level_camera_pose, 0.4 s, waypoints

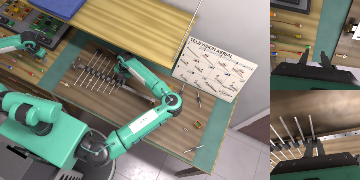R -29 1264 598, -10 97 -22, 89 -1 -45, 15. L -526 1221 722, 1 100 1, 89 0 -45, 40. Base. Camera 1343, 4 92 40, 100 -4 0
R493816399490597478589499455015 L369805430501600501589500455040 B500500500

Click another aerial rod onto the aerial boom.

R493816399490597478589499455000 L369805431
